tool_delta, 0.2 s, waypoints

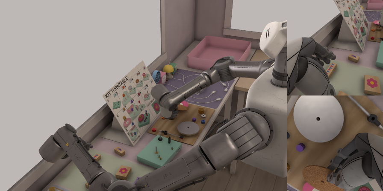R 125 1030 1567, 42 36 83, -16 93 -33, 0, tips 18 45 134, 26 60 135, 7 59 135, -11 44 62. L -266 948 1106, 48 86 16, 18 8 -98, 104, tips 9 10 133, 25 -112 135, 7 -113 135, -11 -113 131. Base. Camera 1114, -2 51 86, 100 5 0

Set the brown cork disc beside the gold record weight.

R518493522499517507500t501511497i499494498m500496498r500501498 L500500500500500500500 B500500500
